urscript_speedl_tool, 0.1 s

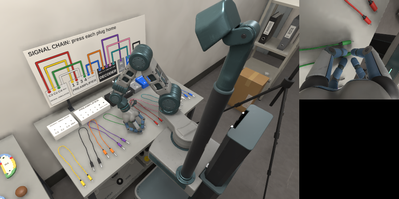R -14 937 708, 48 85 -19, 30 -37 -88, 22, tips 0 -20 158, 20 0 157, 0 21 157, -21 0 157. Base. Camera 965, 4 70 72, 100 -6 0

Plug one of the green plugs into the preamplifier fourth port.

speedl(in_tool([-0.006, -0.006, 0.013, 0.00, 0.00, 0.00]), a=5)
rq_move(220)
set_thumb([0.000, 0.000, 0.000])
set_index([0.000, 0.000, 0.000])
set_middle([0.000, 0.000, 0.000])
set_ring([0.000, 0.000, 0.000])
set_base([0.000, 0.000, 0.00])
